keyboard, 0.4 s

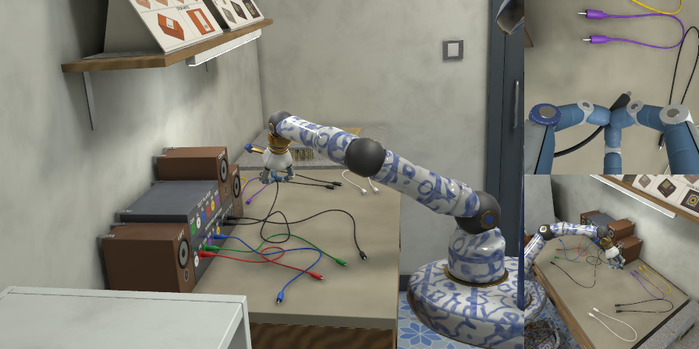R -11 594 1803, -13 83 54, 75 -27 60, 1, tips 0 -9 133, 5 3 130, -8 6 133. Base. Camera 687, -3 30 95, 100 8 0

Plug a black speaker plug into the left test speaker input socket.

> a16 f1 s105 i1 q8 j1 x1 thumb 0 1 -2 index -2 -1 -2 middle 3 -1 -2
